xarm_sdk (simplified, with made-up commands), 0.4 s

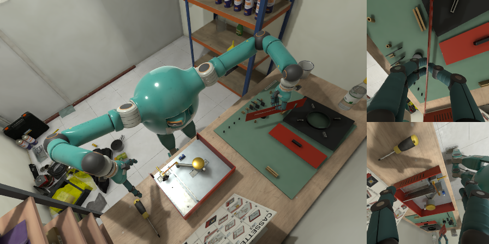R 364 -333 201, 7 25 -97, -98 20 -1, 126, tips 0 -75 145, 12 74 147, -12 74 147. L 403 438 138, -2 1 -100, 95 -31 -2, 0, tips 0 6 144, 12 -6 146, -12 -6 146. Base. Camera 727 -192 972, -52 18 -83, 51 85 -13
right.set_servo_cartesian([364.0, -332.7, 201.4, -179.2, 15.2, -101.5])
right.set_gripper_position(850)
right.move_thumb(0.0, -75.4, 145.4)
right.move_index(11.5, 74.0, 146.5)
right.move_middle(-11.5, 73.8, 146.6)
left.set_servo_cartesian([403.5, 437.9, 137.6, -178.9, -0.3, 72.1])
left.set_gripper_position(0)
left.move_thumb(0.0, 6.0, 144.1)
left.move_index(11.5, -6.4, 145.7)
left.move_middle(-11.5, -6.3, 146.4)
base.move(0.0, 0.0, 0.0)

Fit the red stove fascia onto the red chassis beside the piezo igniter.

right.set_servo_cartesian([364.0, -332.8, 201.3, -179.2, 15.2, -101.5])
right.move_thumb(0.0, -75.7, 145.1)
right.move_index(11.5, 74.4, 146.4)
right.move_middle(-11.5, 74.2, 146.1)
left.set_servo_cartesian([397.1, 335.9, 162.2, -178.6, 0.1, 45.3])
left.move_thumb(0.0, -24.6, 122.4)
left.move_index(11.5, 18.4, 132.0)
left.move_middle(-11.5, 21.0, 130.1)
base.move(-0.1, -0.1, 0.0)
